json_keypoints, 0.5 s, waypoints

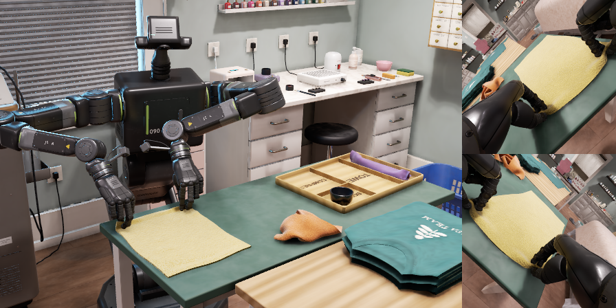R 473 -238 17, 4 2 -100, 90 43 5, 4, tips 15 33 125, 25 50 126, 6 52 126, -10 40 66, -21 39 59. L 427 -48 17, 5 0 -100, -100 -2 -5, 3, tips 15 -34 126, 24 -50 126, 6 -54 125, -10 -40 66, -21 -39 59. Base. Camera 1890 -526 738, -86 37 -34, 39 92 1
{"right": {"points": [467.2, -240.2, 136.5, 462.0, -242.6, 16.0, 483.2, -232.5, 17.2], "thumb": [15.3, 32.6, 125.5], "index": [24.6, 50.1, 125.6], "middle": [6.1, 52.3, 125.6], "ring": [-9.9, 40.4, 65.9], "little": [-21.3, 39.1, 59.3]}, "left": {"points": [421.4, -47.5, 136.5, 415.2, -48.1, 16.1, 438.6, -47.6, 17.2], "thumb": [15.2, -33.9, 125.8], "index": [24.3, -50.4, 125.8], "middle": [6.2, -54.1, 125.3], "ring": [-10.0, -39.8, 66.3], "little": [-21.5, -39.3, 59.3]}, "base": [0.0, 0.0, 0.000]}

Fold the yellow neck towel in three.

{"right": {"points": [505.3, -231.2, 187.1, 496.6, -235.1, 67.0, 514.6, -226.5, 67.1], "thumb": [21.2, 81.2, 98.4], "index": [17.0, 28.7, 114.2], "middle": [4.0, 31.2, 112.3], "ring": [-9.9, 40.3, 61.1], "little": [-20.1, 40.2, 54.6]}, "left": {"points": [459.7, -39.0, 186.9, 449.9, -39.6, 66.9, 469.9, -39.2, 66.9], "thumb": [22.0, -82.8, 97.6], "index": [17.5, -28.2, 113.3], "middle": [4.3, -32.3, 111.8], "ring": [-10.0, -40.1, 61.0], "little": [-20.4, -40.3, 55.0]}, "base": [-0.1, -0.1, 0.000]}
